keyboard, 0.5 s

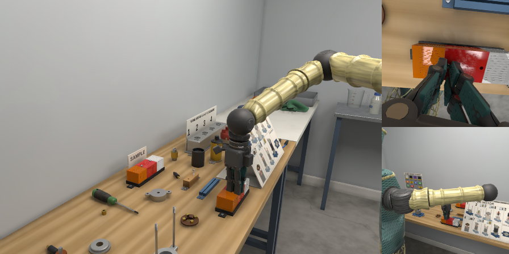R 163 500 906, 0 100 0, 63 0 77, 8. Camera 1435, 1 31 95, 100 -3 0

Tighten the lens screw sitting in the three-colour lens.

> a12 s4 e55 x1
